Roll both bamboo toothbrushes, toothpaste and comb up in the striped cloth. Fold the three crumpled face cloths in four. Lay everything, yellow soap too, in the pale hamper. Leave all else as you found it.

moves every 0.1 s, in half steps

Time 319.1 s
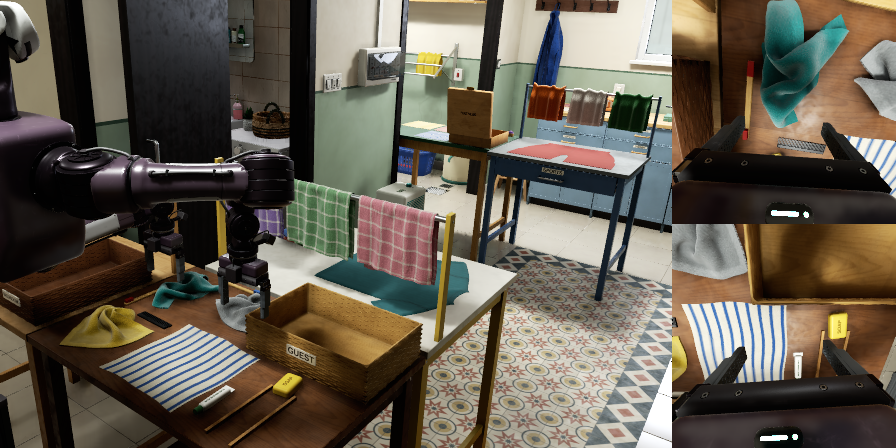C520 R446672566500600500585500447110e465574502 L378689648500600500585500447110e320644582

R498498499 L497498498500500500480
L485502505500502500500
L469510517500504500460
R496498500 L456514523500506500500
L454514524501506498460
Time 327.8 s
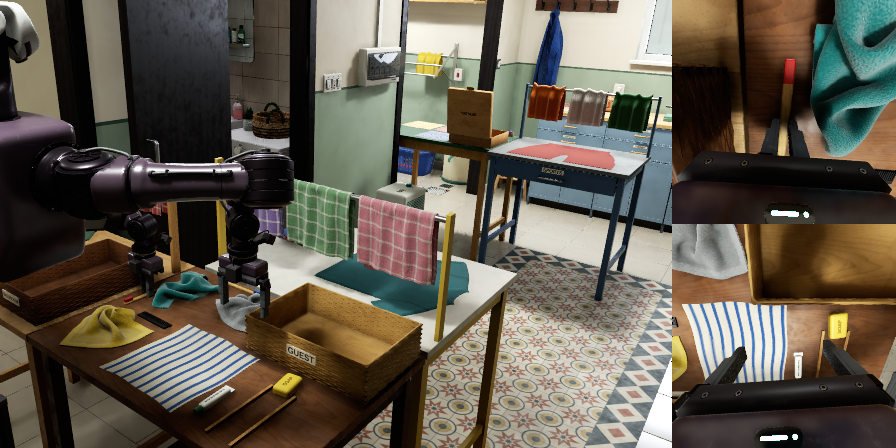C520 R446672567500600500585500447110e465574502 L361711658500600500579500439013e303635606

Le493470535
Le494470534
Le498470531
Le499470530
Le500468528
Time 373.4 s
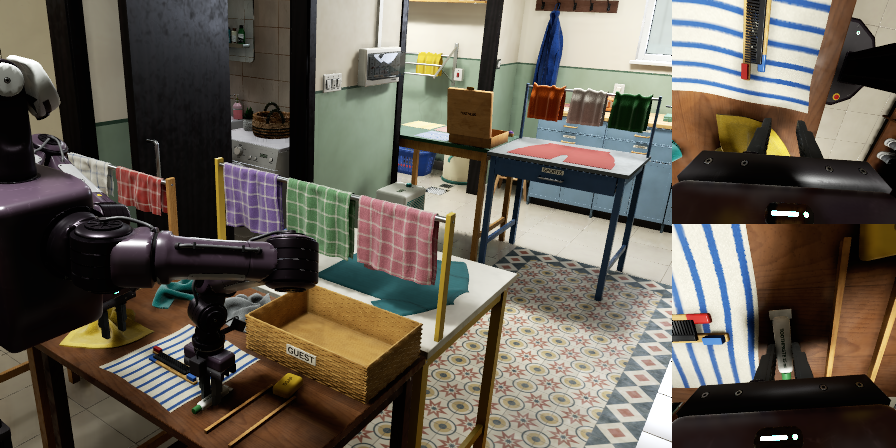C520 R432710531500600500583500444021e477605485 L366693572500600500445500417036e316595617

R500486500500496500500
R499474502501494498500
R496468502501492498500
R497468501500492500500e501476503
R497466501500492500500e499478502
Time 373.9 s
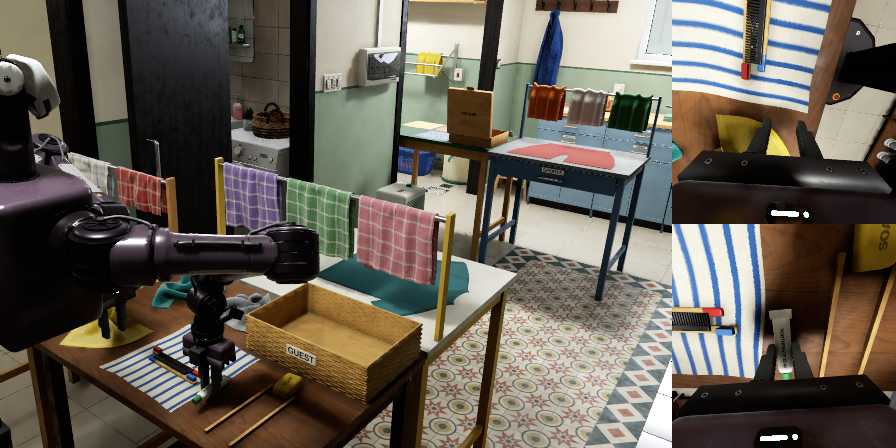C520 R432703532500600500586500449021e478601485 L366693572500600500445500417036e316594617

R495470504500490500500e503484502
R490482510500482500500e498492515
R483492518500472500500e496494530
R478496522500468500500
R477496524500466500500
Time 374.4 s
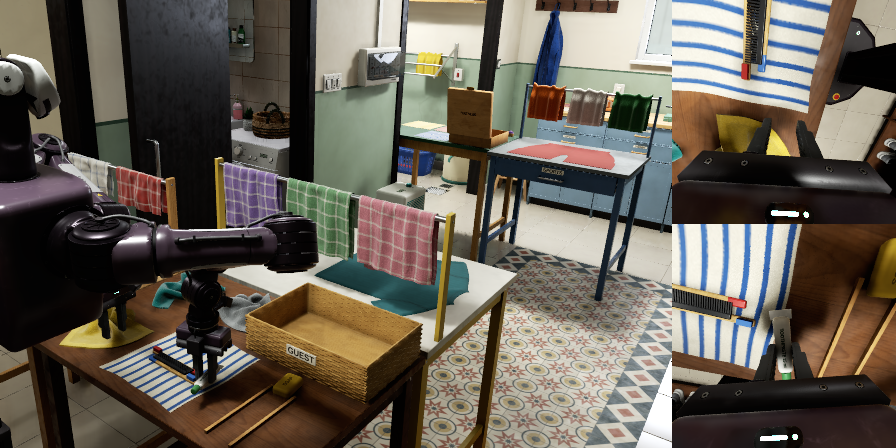C520 R428700535500600500594500467021e477598490 L366693572500600500445500417036e316594617

R478496522500466500500
R478496522500468500500
R478496522500468500500
R479496520500466500500
R479496520502466501500
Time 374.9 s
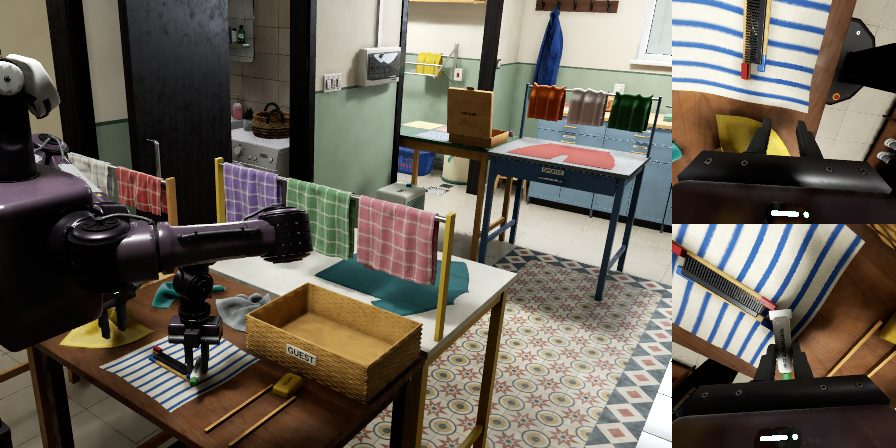C520 R422699542500600500600500502021e474598499 L366693572500600500445500417036e316594617

R478496522502468501500e487492534
R478496522501468498500
R479496520501466498500
R479496520500466500500
R478496522500468500500
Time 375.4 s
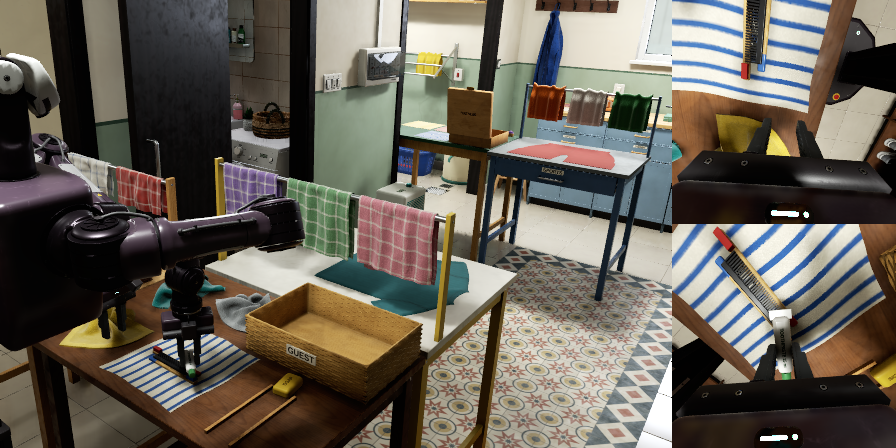C520 R417698548500600500595500531021e469596508 L366693572500600500445500417036e317594617

R478496522500468500500
R479496520500468500500
R479496520502468501500
R480496523502466501500e478486529
R478494522500466500500e477486531
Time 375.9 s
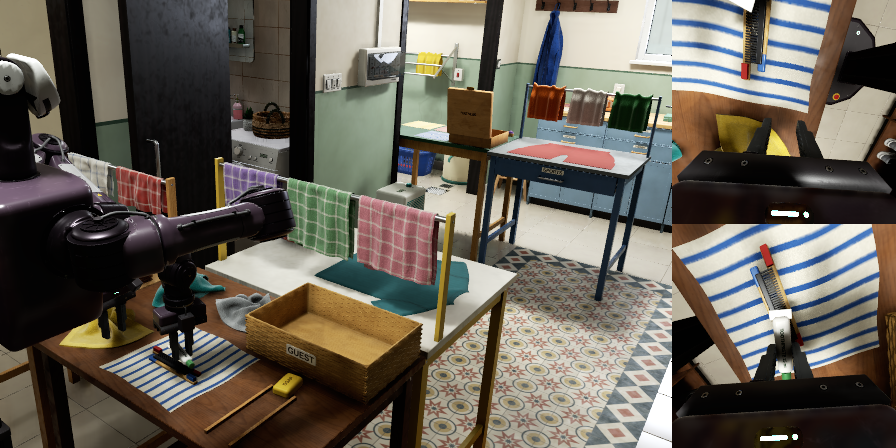C520 R410697556500600500578500562021e464594516 L366693572500600500445500417036e317594617

R479496520500468500500
R480496518500468500500
R482498519500470500500
R484506516501482498500
R487514511
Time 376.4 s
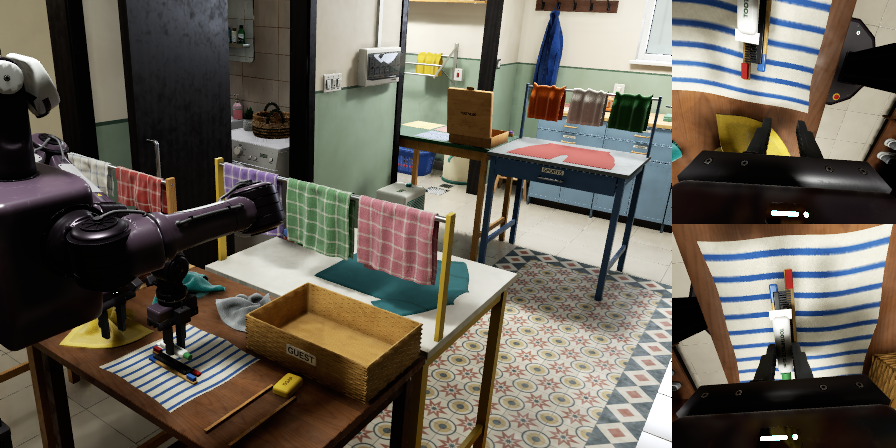C520 R405698561500600500562500579021e459594523 L366693573500600500445500417036e317594617

R490518510502498501500
R490518510
R491518508
R491516508
R494510503
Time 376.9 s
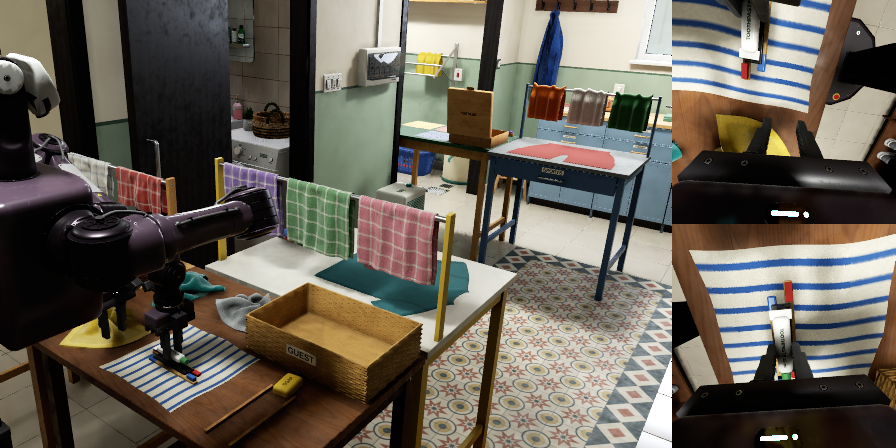C520 R403703564500600500561500579021e456598526 L366693573500600500445500417036e317594617

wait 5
R501498498
hold
hold
hold
R499502497
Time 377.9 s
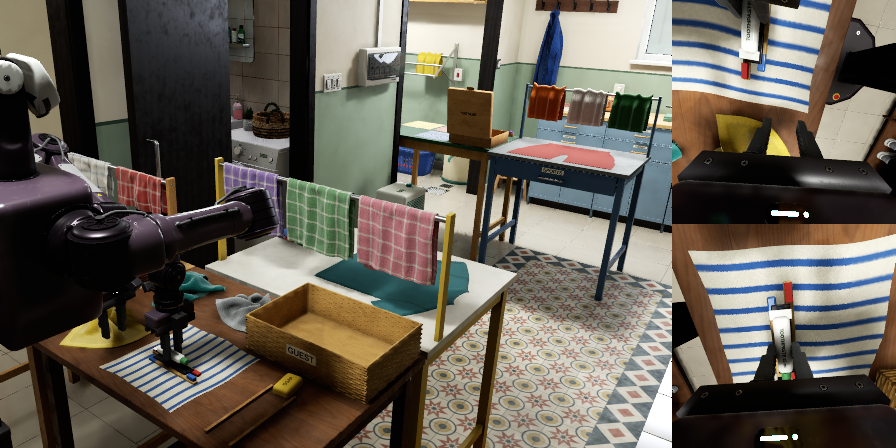C520 R403703564500600500561500579021e456598527 L366693573500600500445500417036e316594617

R499506497
R498510496
R498510496
R499508497
R499506497
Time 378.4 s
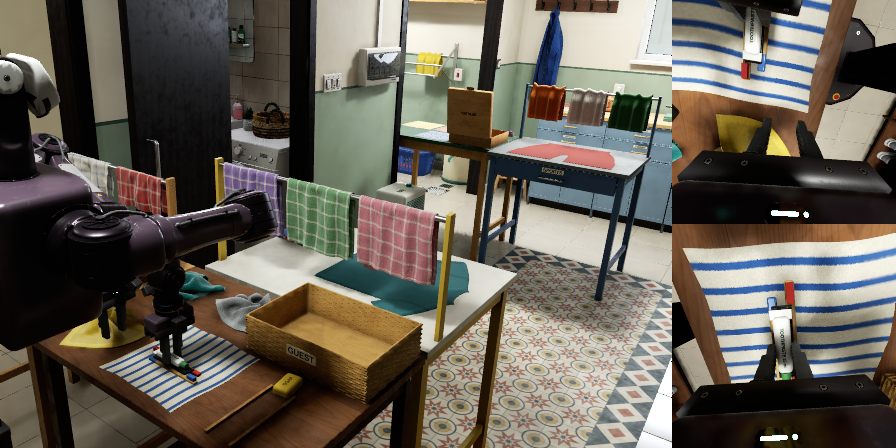C520 R402706564500600500561500579021e455600527 L366693573500600500445500417036e316594617

R499504497
R499504497
hold
hold
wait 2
R501500498500500500510
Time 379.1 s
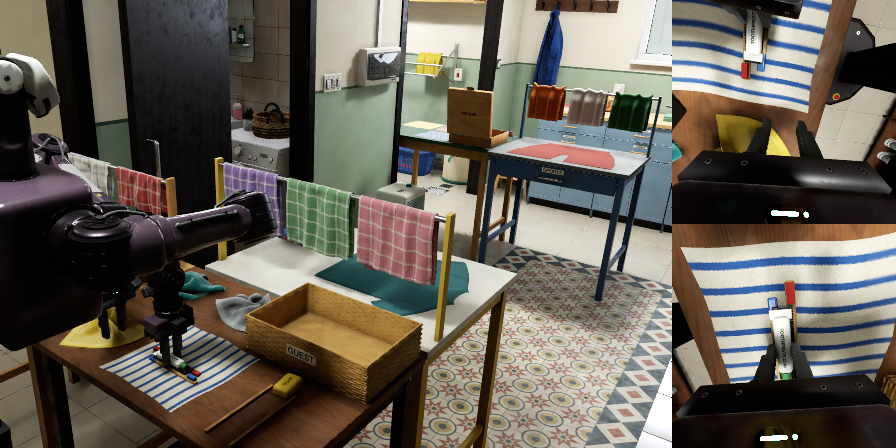C520 R402707564500600500561500579021e455600527 L366693573500600500445500417036e317594617

hold
hold
hold
hold
R499500497
hold
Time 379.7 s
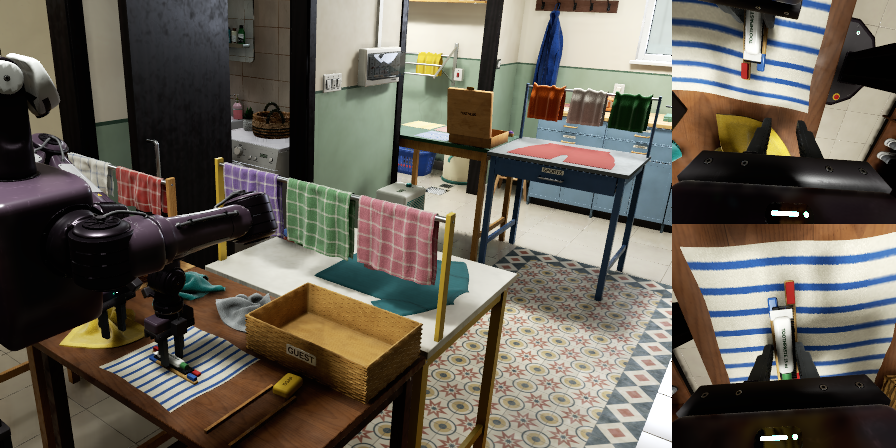C520 R402707564500600500561500579031e455600527 L366693573500600500445500417036e317594617

hold
R499486497 L500498496500504500500
R499474497 L501498494500508500497
R501468498 L502498492500510500500
R501470494e502478497 L503500490500510500500
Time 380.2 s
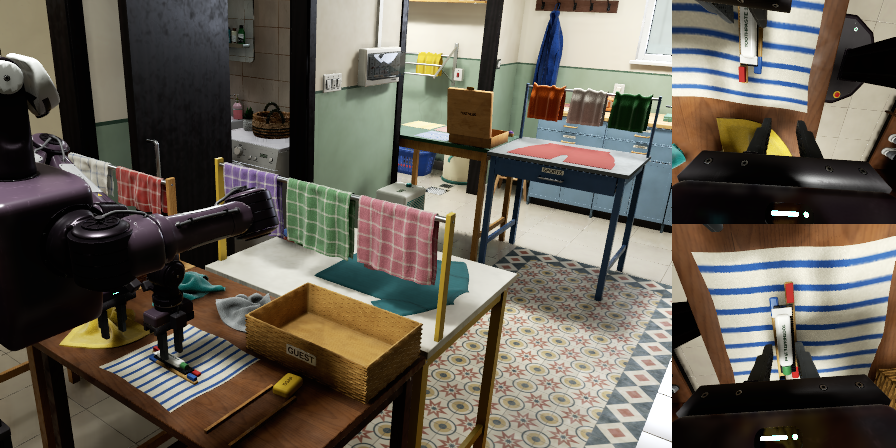C520 R402701564500600500561500579031e456598526 L366693572500600500440500420036e317594617

R502480476e507480492 L511504485
R502492457 L518508481
R502496448 L522510478
R503498446 L520512477
R504496449498502499500 L519510479
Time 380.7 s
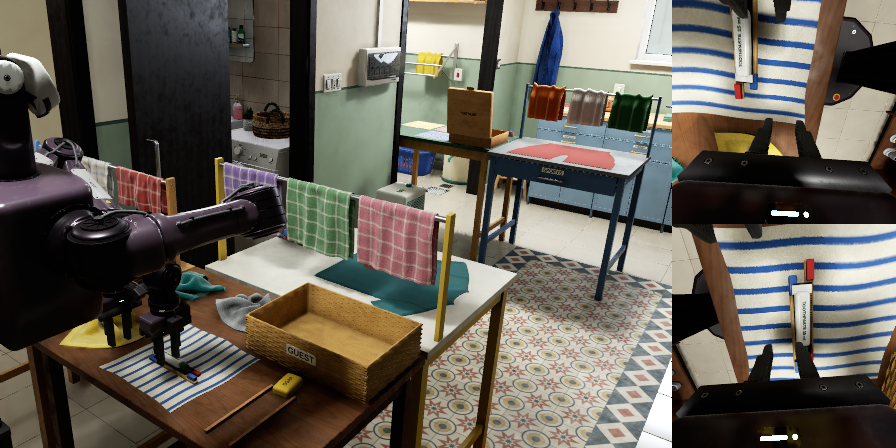C520 R403699552500600500561500579031e460595522 L371696567500600500439500421033e326597616

R501496450 L519510479
R501496450 L519510479
R503498451 L517510480
R502506464 L513514482
R500514477 L507516483
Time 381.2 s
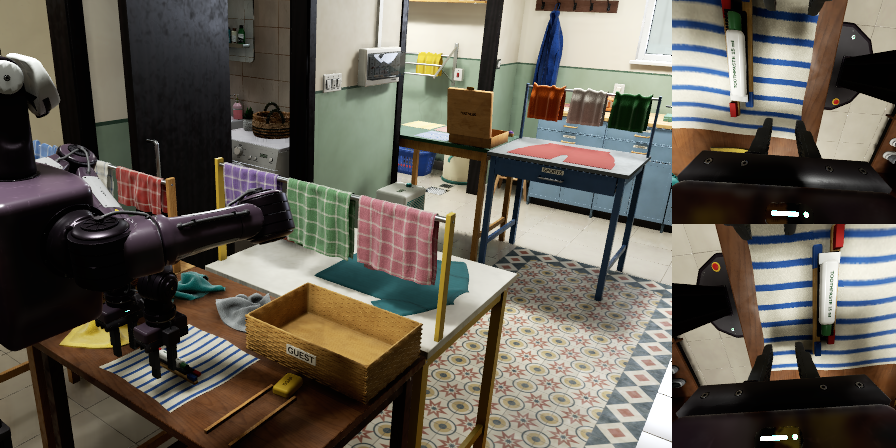C520 R404700541500600500562500579031e464596517 L376700562500600500439500421033e334600615

R498516483 L503518483
R497516485 L502518485
R498516483 L503518483
R498516483 L503516483
hold
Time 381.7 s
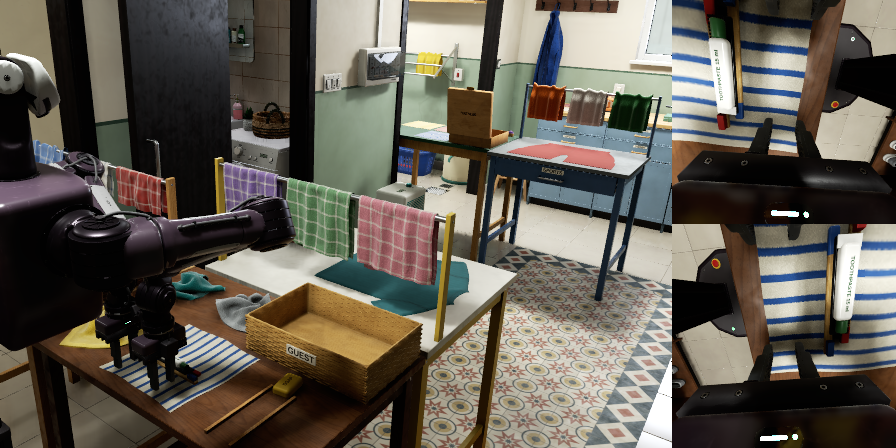C520 R404704537500600500562500579031e464599516 L377704558500600500439500421033e339605613

L500502496
R498500499
hold
hold
L498498499
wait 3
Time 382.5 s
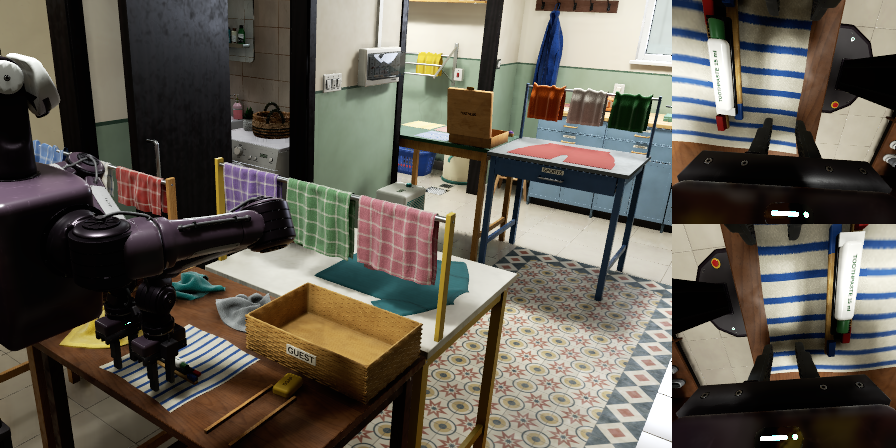C520 R404705537500600500562500579031e464600516 L377705558500600500439500421033e339605613

R498506499 L500506500
R497512498 L500514500
R497516498 L500516500
R498514499e497502505 L500514500
R498514499e498502503 L500514500e505502499
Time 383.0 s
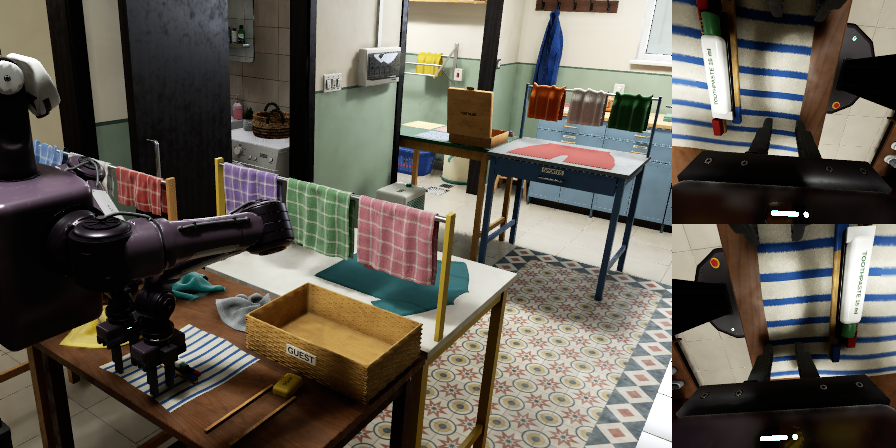C520 R403708537500600499562500579031e464601517 L377709558500600500439500421033e340607613

R501512498 L498512499
R499508497 L499506497
R498502499
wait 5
L499500497
hold
hold
